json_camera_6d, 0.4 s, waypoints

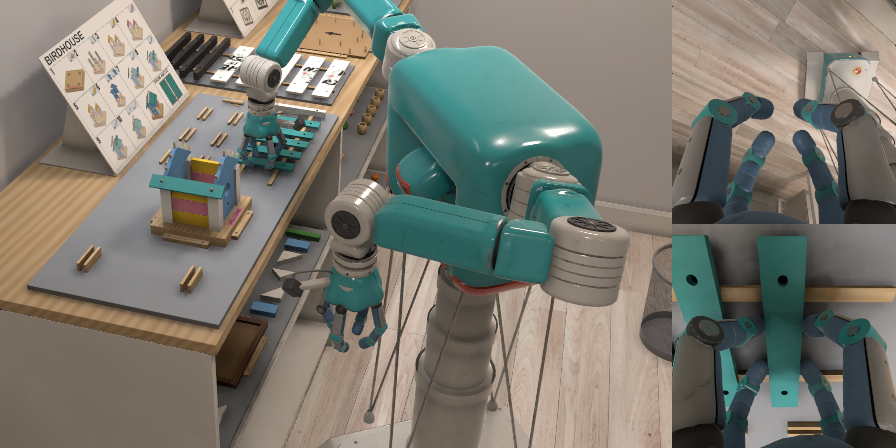R -167 -144 2056, -3 82 57, -86 26 -43, 43, tips 0 -29 123, 28 0 123, 0 28 123, -28 0 123. L 21 160 1297, -3 82 57, -89 -29 36, 26, tips 0 19 123, 20 0 123, 0 -20 123, -20 0 124. Base. Camera 1083, 4 -82 -57
{"right": {"position": [-0.167, -0.144, 2.056], "rotation": [0.504, 0.505, -0.701, -0.863, 0.262, -0.432], "gripper": 0.043, "thumb": [0.000, -0.029, 0.123], "index": [0.028, 0.000, 0.123], "middle": [0.000, 0.028, 0.123], "ring": [-0.028, 0.000, 0.123]}, "left": {"position": [0.021, 0.160, 1.297], "rotation": [-0.462, 0.491, -0.739, -0.886, -0.287, 0.363], "gripper": 0.026, "thumb": [0.000, 0.019, 0.123], "index": [0.020, 0.000, 0.123], "middle": [0.000, -0.020, 0.123], "ring": [-0.020, 0.000, 0.124]}, "base": [0.000, 0.000, 0.000]}

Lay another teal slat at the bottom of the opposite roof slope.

{"right": {"position": [-0.167, -0.144, 2.055], "rotation": [0.504, 0.505, -0.701, -0.863, 0.262, -0.432], "gripper": 0.025, "thumb": [0.000, -0.022, 0.121], "index": [0.018, 0.000, 0.120], "middle": [0.000, 0.018, 0.120], "ring": [-0.018, 0.000, 0.120]}, "left": {"position": [0.021, 0.160, 1.297], "rotation": [-0.462, 0.491, -0.739, -0.886, -0.287, 0.363], "gripper": 0.026, "thumb": [0.000, 0.019, 0.123], "index": [0.020, 0.000, 0.123], "middle": [0.000, -0.021, 0.123], "ring": [-0.020, 0.000, 0.123]}, "base": [0.000, 0.000, 0.000]}
